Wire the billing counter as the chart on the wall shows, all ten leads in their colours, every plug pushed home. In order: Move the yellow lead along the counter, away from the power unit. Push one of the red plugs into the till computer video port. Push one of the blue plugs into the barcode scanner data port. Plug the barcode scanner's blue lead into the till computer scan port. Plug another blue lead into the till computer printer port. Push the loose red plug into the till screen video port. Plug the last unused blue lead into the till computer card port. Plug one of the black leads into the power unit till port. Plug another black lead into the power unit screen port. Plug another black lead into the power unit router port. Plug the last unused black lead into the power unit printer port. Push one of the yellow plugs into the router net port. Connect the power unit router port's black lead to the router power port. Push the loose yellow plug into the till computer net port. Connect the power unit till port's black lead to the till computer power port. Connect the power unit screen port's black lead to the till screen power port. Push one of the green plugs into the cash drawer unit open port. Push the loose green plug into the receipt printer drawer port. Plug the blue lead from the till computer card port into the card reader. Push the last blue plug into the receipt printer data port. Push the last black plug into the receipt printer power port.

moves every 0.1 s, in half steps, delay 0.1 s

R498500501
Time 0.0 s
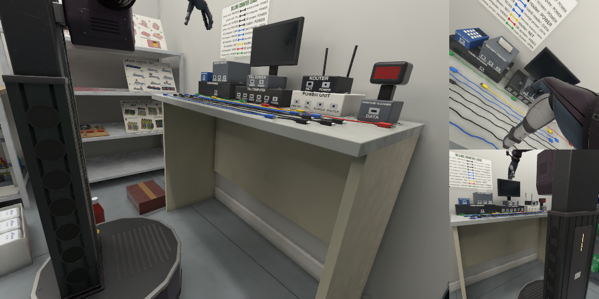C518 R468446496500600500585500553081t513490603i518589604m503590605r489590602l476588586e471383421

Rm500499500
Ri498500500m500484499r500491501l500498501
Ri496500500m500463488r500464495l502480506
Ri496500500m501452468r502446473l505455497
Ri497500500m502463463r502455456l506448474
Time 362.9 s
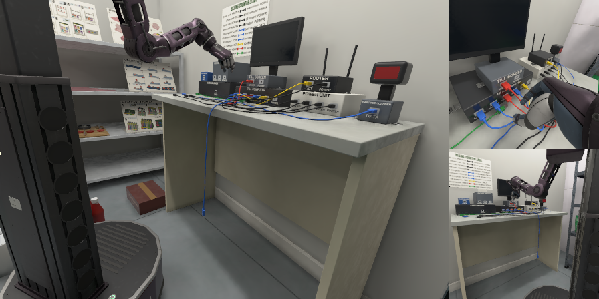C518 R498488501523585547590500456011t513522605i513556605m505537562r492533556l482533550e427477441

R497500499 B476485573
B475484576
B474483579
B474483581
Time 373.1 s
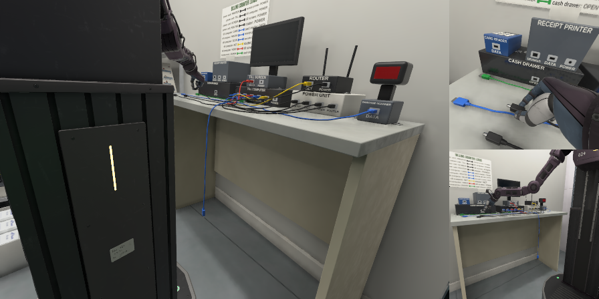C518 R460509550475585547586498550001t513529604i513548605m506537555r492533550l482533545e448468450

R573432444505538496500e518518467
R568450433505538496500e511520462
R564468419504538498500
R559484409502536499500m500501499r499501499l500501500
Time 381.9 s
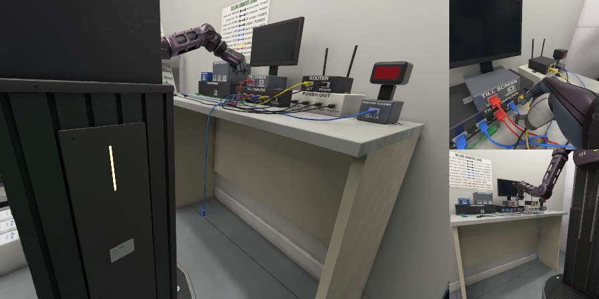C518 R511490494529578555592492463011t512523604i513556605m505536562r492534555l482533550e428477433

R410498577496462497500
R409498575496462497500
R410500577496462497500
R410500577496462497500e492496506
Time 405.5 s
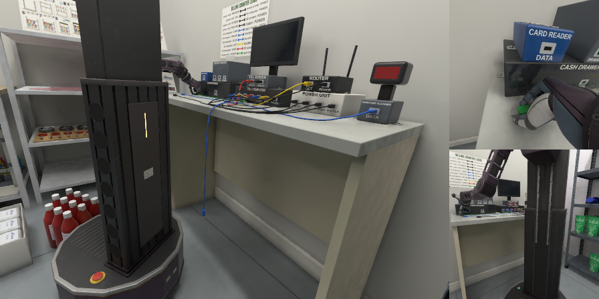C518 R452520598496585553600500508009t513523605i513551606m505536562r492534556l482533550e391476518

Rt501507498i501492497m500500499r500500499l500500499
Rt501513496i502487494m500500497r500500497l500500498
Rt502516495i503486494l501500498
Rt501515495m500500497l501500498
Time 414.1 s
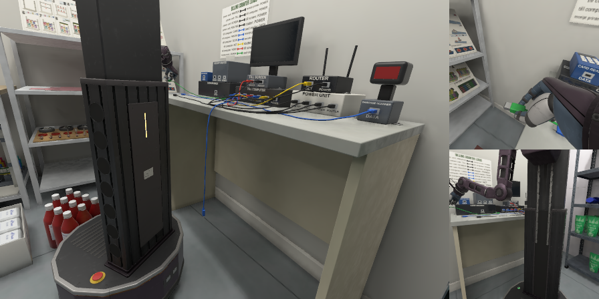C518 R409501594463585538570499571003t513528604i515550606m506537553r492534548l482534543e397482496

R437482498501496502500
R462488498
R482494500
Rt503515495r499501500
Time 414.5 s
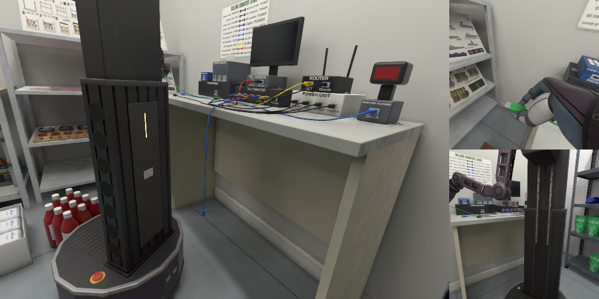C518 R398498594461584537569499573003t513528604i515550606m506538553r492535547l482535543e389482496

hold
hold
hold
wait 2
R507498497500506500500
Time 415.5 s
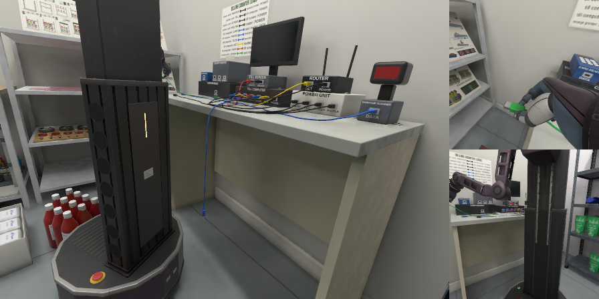C518 R404497594467585542578499563003t514528604i515550606m506538553r491535547l482535543e386481497

R559494494500540500500
R560494496500542500500
R558494497499542498500
R558494497499542498500
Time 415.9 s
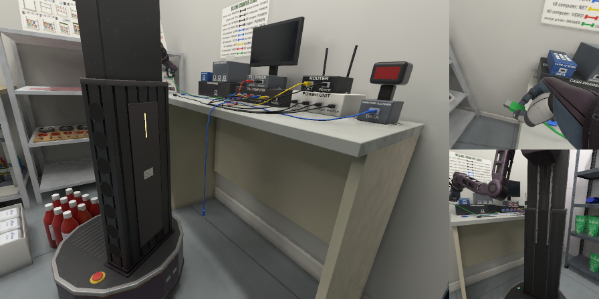C518 R415497594477585548591500542004t516528605i515550606m506538553r491536547l482535542e383480500

R558494497499542498500
R559496494500542500500e492490535
R558496488500540500500
R560500472500540500500t500515495i501484494
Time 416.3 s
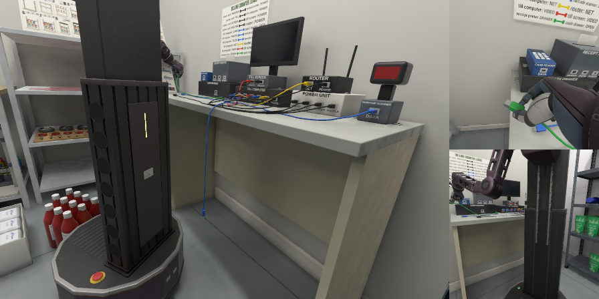C518 R429496593493585553599500512004t516528605i515550606m506538553r491536547l482535542e380478508

R557502458499542498500
R557506447499542498500
R555506443499542498500
R557508442500540500500e483490515
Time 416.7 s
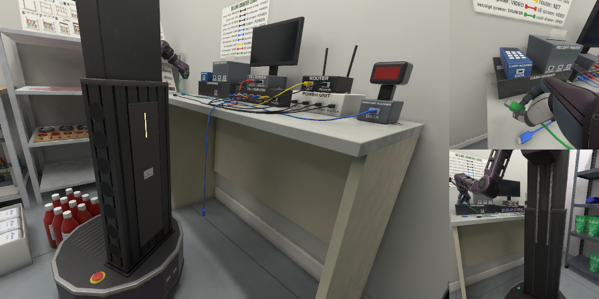C518 R439497586507585552599500488004t516528605i513550606m506538553r491536547l482535542e378477509

R557508442500542500500e482486522
R557508442500542500500e490488522
R557508442499542498500e494488529
R557508442499540498500t499515495e494484538
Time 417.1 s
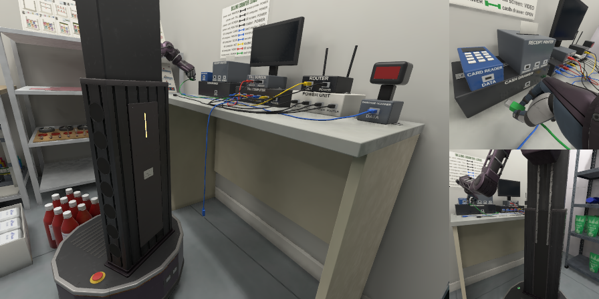C518 R451498575521585549592500461004t516528605i513550606m506538553r491536547l482535542e375475512

R556510445500540500500
R556518450500542500500
R556528454499542498500
R555538461499540498500
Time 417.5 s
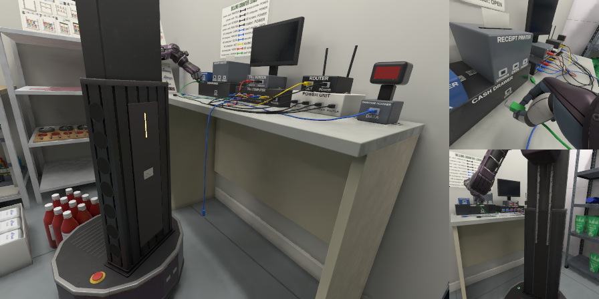C518 R465502563535585540576500435003t515528605i513550606m506538553r491536547l482535542e377473519

R554546470499536498500
R550544485499528498500
R542536500500518500500
R530522508e544500510
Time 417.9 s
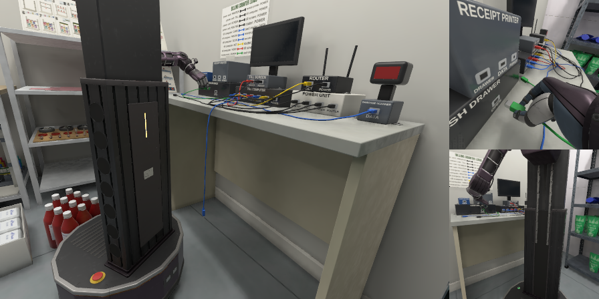C518 R474510560542584533562499422003t515528605i513550606m506538553r491536547l482535542e384473523

R518512509e535504499
R507504506
R503500501
R500500500t499515495i503484493
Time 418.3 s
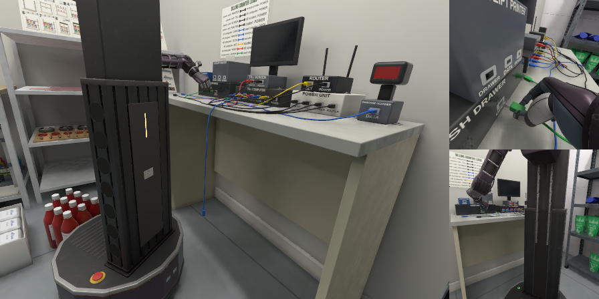C518 R478513561543585532561499420003t515528605i513550606m506538553r491536547l482535542e391473524

hold
hold
hold
hold
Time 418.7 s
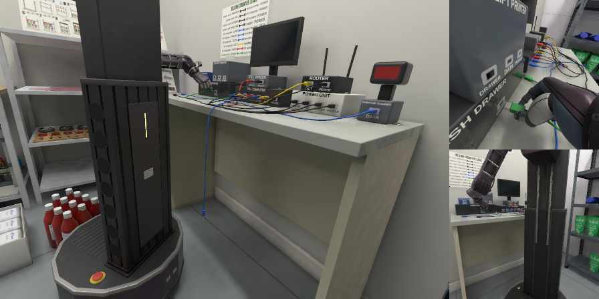C518 R478513562543585532561499421003t512528605i515549605m506538553r491536547l482535542e391473524

hold
R503500501500506500500
R505500502501510502500t504515495
R508500503
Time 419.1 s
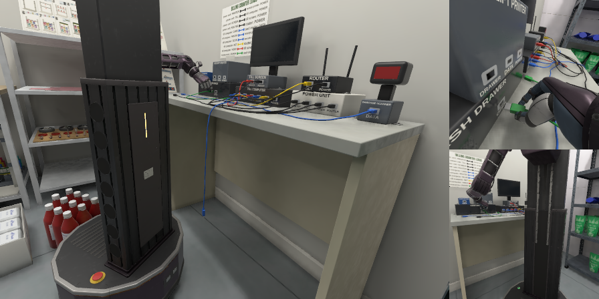C518 R478513562543585531559499419003t512528605i516549605m506538553r491536547l482535542e391473524

R506500504
R506498504
R506498504
R506498504
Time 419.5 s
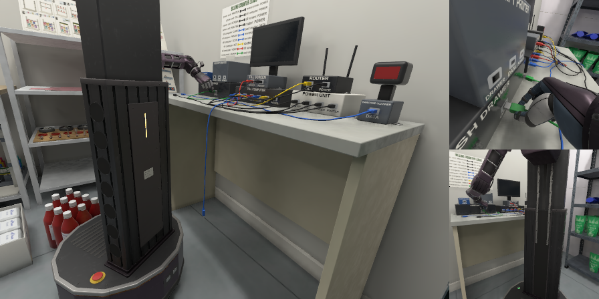C518 R480513563543585530557500418004t513527605i516549605m506538553r491536547l482535542e394472526

R504498505
Rt504515495i500485494
hold
R503500501t505516494
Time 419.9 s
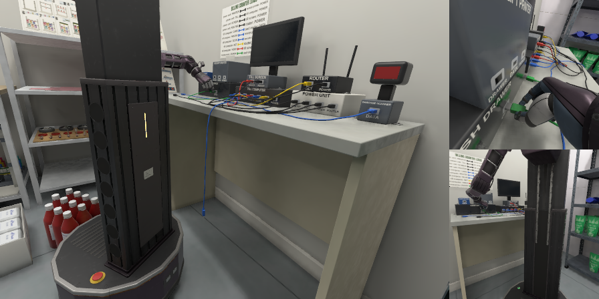C518 R481513563543585530557500418004t512527605i513549605m506538553r491536547l482535542e395471527

hold
hold
hold
R503498501
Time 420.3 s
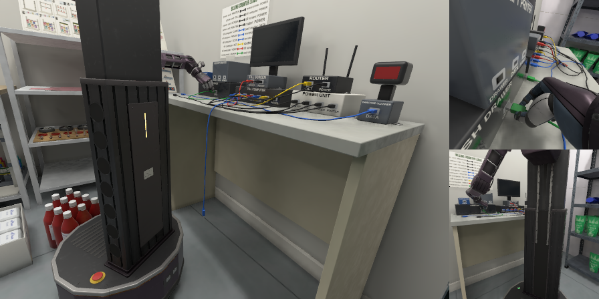C518 R481513563543585530557500418004t512527604i513549605m506538553r491536547l482535542e395471527

R504498503
R505498502
R505498502
hold
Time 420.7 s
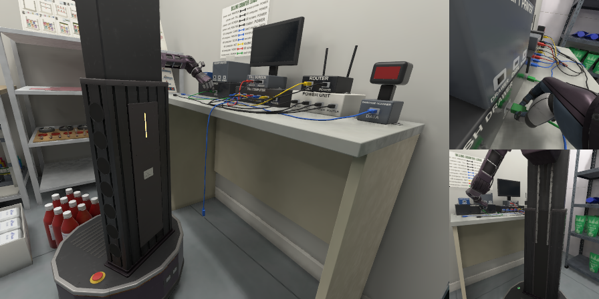C518 R481513564543585530557500418004t512527604i513549605m506538553r491536547l482535542e395471527

hold
hold
R496498497t506516495i502486495
R489498492
R483500488
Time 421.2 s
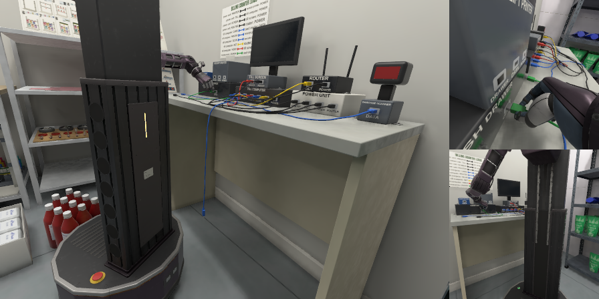C518 R481513564543585530557500418004t513527604i513550605m506538553r491536547l482535542e395471527

R482500486
R488498488
R492498493t500515495i503485494
hold
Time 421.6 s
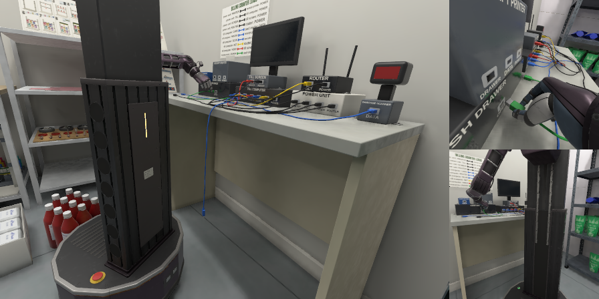C518 R479513561543585530557500418003t518528605i513550606m506538552r491536547l482535542e392472525

hold
Rt498514495
hold
hold
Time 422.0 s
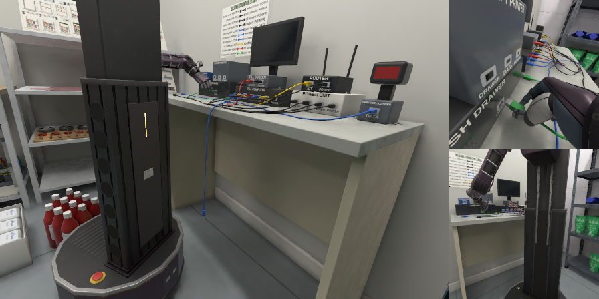C518 R478513561543585530557500418003t517528605i514550606m506538553r491536547l482535542e392472525

hold
R497498499498496501500
R497498499496490502500
R496498497494482505500
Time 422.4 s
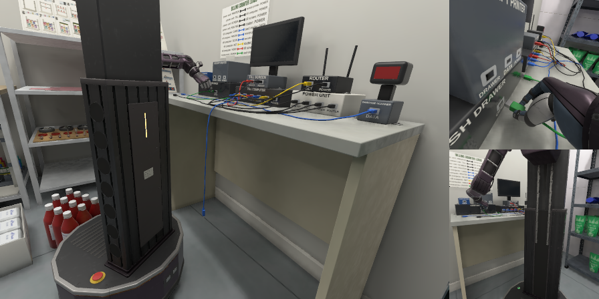C518 R478513561542585530559500419004t516528605i514550605m506538553r491536547l482535542e392472525

R496498497492476506500
R499498498494478505500
R499498498495482504500
Rt499515495i502484494
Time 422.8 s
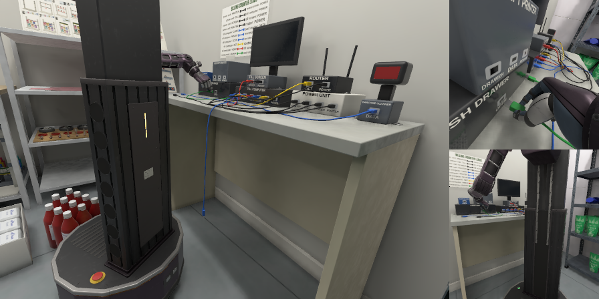C518 R478513561534588532570498429004t516528605i514550605m506538553r491536547l482535542e391474522

R497498499498496501500
hold
hold
hold
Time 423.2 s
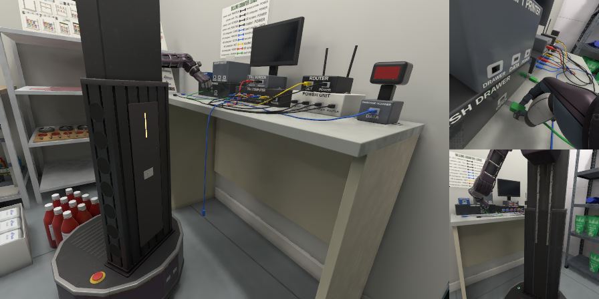C518 R478513561533589532571498430004t514528605i514550606m506538553r491536547l482535542e391474522

hold
hold
R501500502500512500500
R504500505502520499500
R508500507502518499500
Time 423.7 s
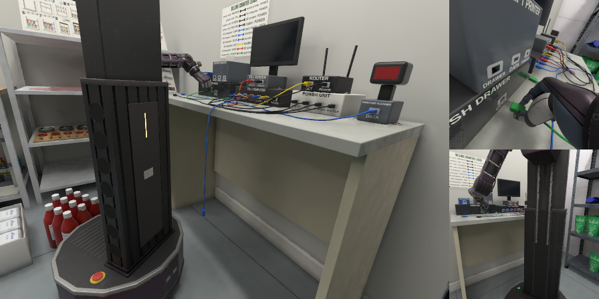C518 R478513562535589530568498427004t514528605i514550606m506538553r491536547l482535542e392473524

R510498507
R509498505
R508498503
R506500504
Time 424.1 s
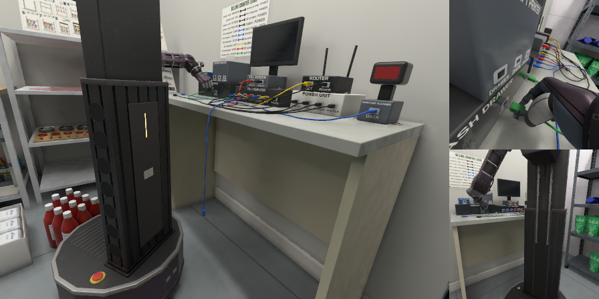C518 R480513563537588529564498423004t514528605i514550606m506538553r491536547l482535542e395472526

R504498503
R504498503
hold
hold
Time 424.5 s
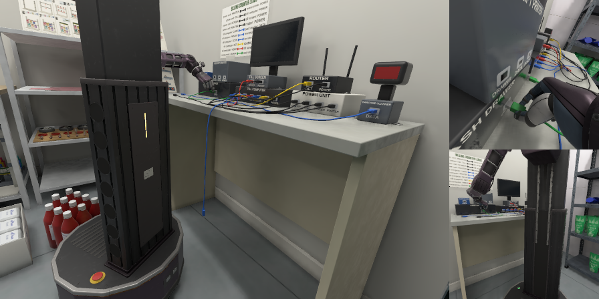C518 R481513563537589529564498423003t513528604i514550606m506538553r491536547l482535542e395471527

hold
hold
R500500500505500496500
R498502501507500490500
R499502503507500490500
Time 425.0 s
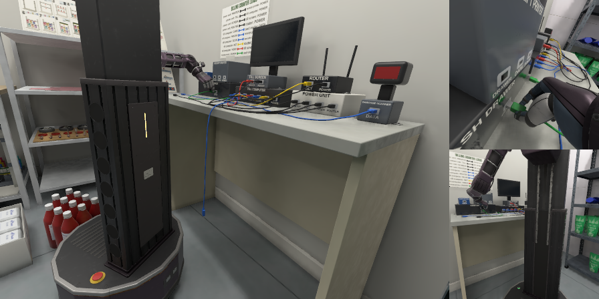C518 R481513563537588529564498423003t513528604i514550606m506538553r491536547l482535542e395472526

R502502504506500493500
R504500503
R504500503
hold
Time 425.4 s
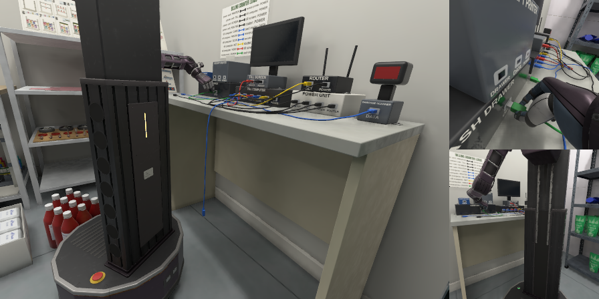C518 R481514564541585532563498423003t513528604i514550606m506538553r491536547l482535542e395472525

R504498503
hold
hold
R497500499501500497500
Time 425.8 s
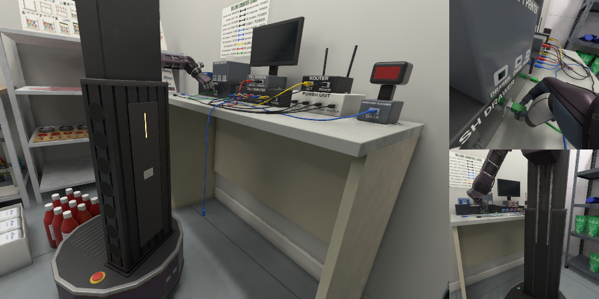C518 R481514564541585532563498423003t512528604i514550606m506538553r491536547l482535542e395472525

R490500493501502497500
R484500490502502499500
R483500488
R487500491
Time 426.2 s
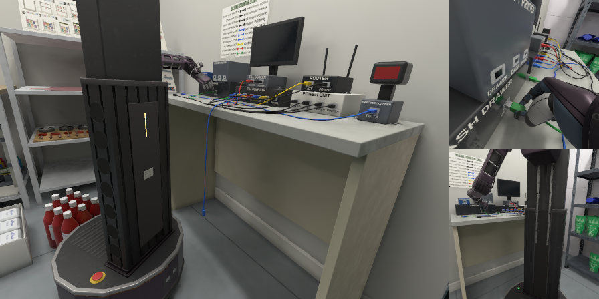C518 R480514563543585532563498422003t513528604i514550606m506538553r491536547l482535542e393473524

R492498493
hold
hold
hold
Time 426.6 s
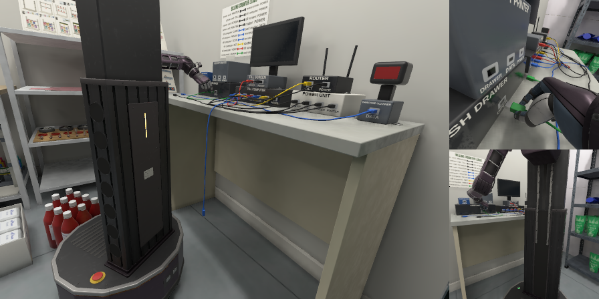C518 R478514562542585532563498422003t513528604i514550606m506538553r491536547l482535542e391473523

R497498499t503515495
hold
hold
hold
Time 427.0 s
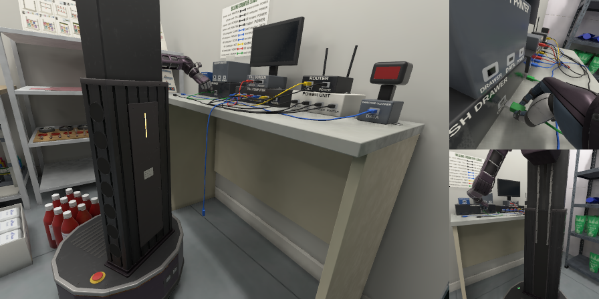C518 R478514562542585532563498422004t515528605i514550606m506538553r491536547l482535542e391473523

R502500499497504499500
R506502499496508500500
R507502501
R508500503
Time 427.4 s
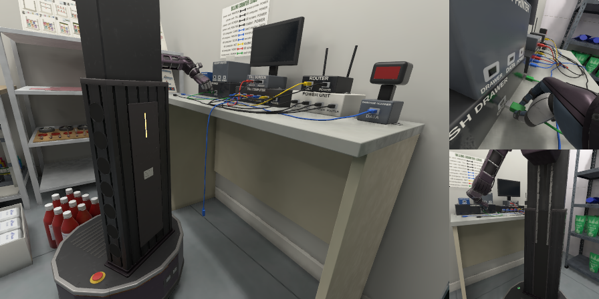C518 R479515562543585529560497420004t515528605i514550606m506538553r491536547l482535542e393473525

R506498504
R507498506
R506498504
R507498506
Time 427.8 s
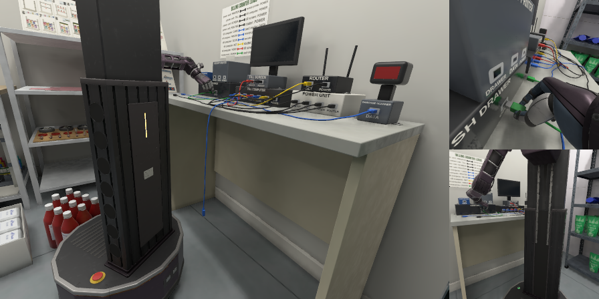C518 R480515562543585529560497420003t514528604i514550606m506538553r491536547l482535542e394472525

hold
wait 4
R500498500
R496498497
R492500493
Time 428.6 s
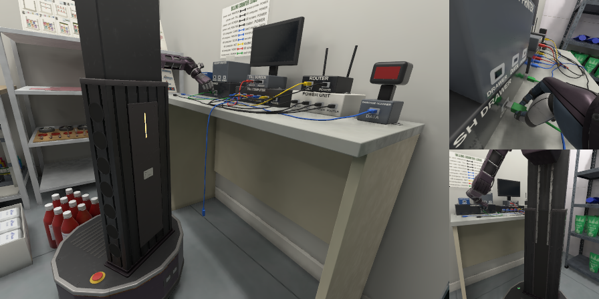C518 R481514563543585529560497420003t513528604i514550606m506538553r491536547l482535542e395472526

R489500490
R487498491
R490498493
hold
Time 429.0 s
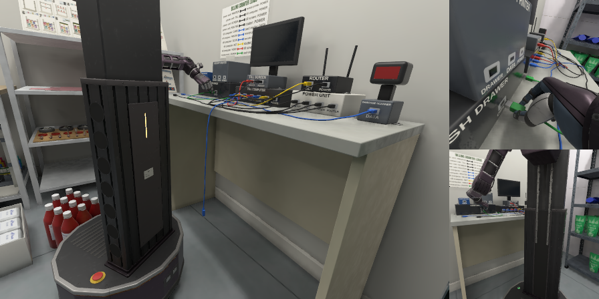C518 R479515561543585529560497420004t515528605i514550606m506538553r491536547l482535542e393473524

hold
hold
hold
Rt500515495
hold
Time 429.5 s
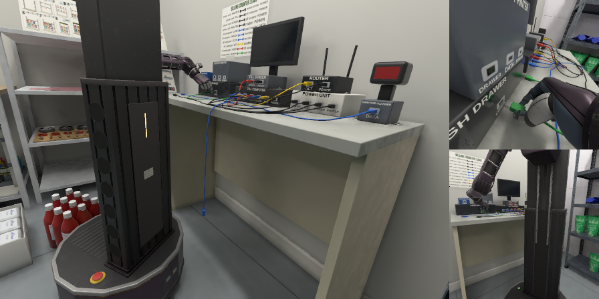C518 R479515561543585529560497420004t515528605i514550606m506538553r491536547l482535542e392473524

hold
R499494503499498503500
R501488506498494505500
R503490505
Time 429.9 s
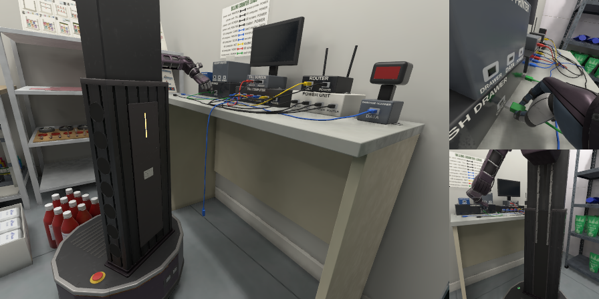C518 R479514562542586529561497421004t514528605i514550606m506538553r491536547l482535542e392473524

R504494505
R506498504
R507498506
R506500504
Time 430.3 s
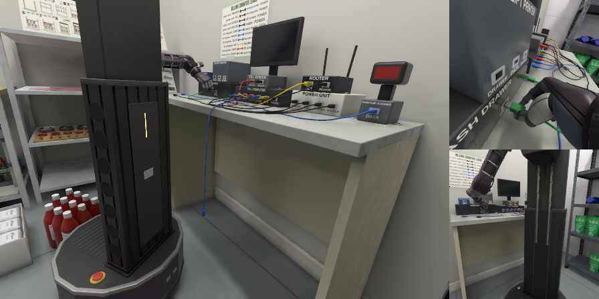C518 R480513563541587529562497422004t514528605i514550606m506538553r491536547l482535542e394472525

R505498502
R503498501
hold
hold
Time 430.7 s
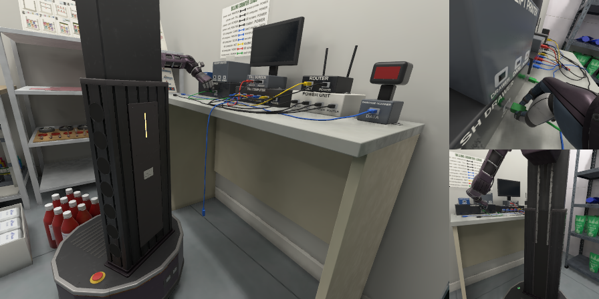C518 R481513563541587529562498422003t513528604i514550606m506538553r491536547l482535542e395472526

hold
hold
R500500500502500495500t503514495
R500502500507500490500
R501504502508500489500
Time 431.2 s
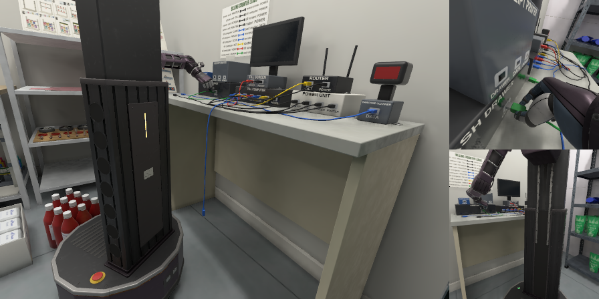C518 R481513563542586530562497421003t513528604i514550606m506538553r491536547l482535542e395472526

R502502504507500490500
R504500503
hold
hold
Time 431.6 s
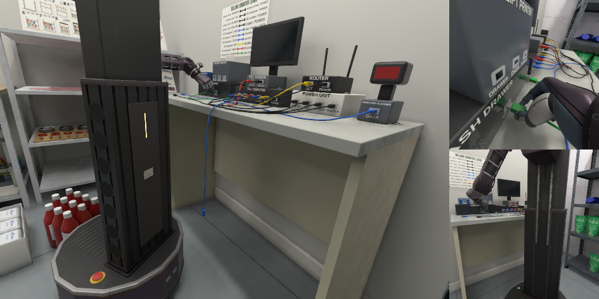C518 R481514564546583532562497421004t513528604i514550606m506538553r491536547l482535542e394473524

R504498503
hold
hold
hold
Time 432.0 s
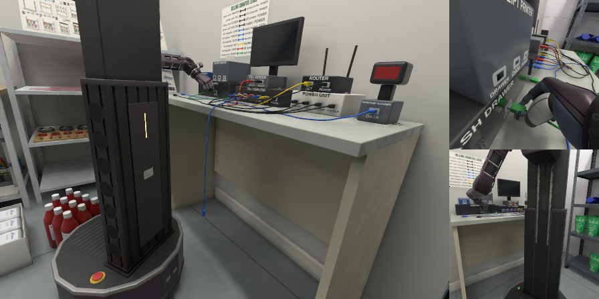C518 R481514564546583533562497421004t513528604i514550606m506538553r491536547l482535542e394473524

hold
Rt503511497i502488496
Rt501504499i500496499
Rt500499500i500501500
Rt500497500i500503500
Rt500495500i500505500
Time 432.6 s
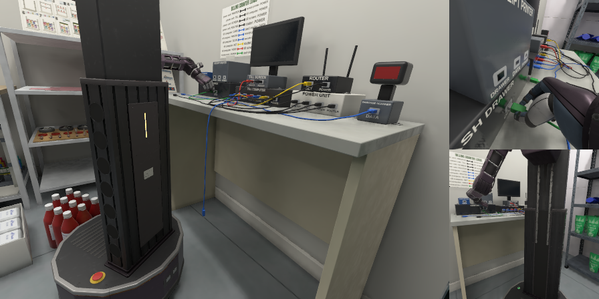C518 R481514564546582533562497421006t513527605i513552606m506538553r491536547l482535542e394473524

Rt500494500i499506500m500499504r500499504l500500502
Rt500496500m500500505r500499503l500499503
Ri499502500m500500505r500498506l501498505
Rm500500503r500500503l500499503
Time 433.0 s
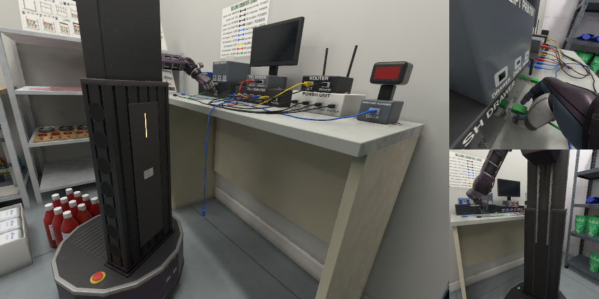C518 R482514564546582533562497421014t513521605i513558606m506537556r491535550l482534545e395473524

Rr500500503
R496500497m500500502r500500502l500500501
R490500493500510504500l500500501
R484502490502522508500t500501500r500500502
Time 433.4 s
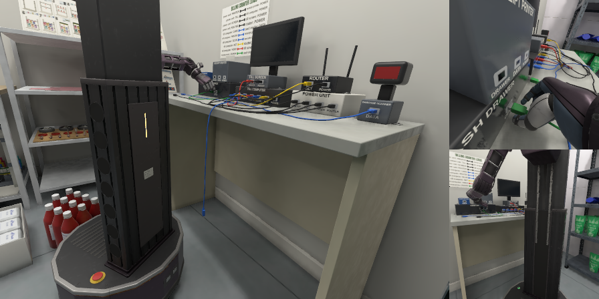C518 R481514564546582533561497421014t513521604i512558606m506537559r491534553l482533547e394473524

R482500489502526508500m499500502l500500501
R482500491501522506500r500500501l501500501
Rr500499501l501500501
Rm500500501
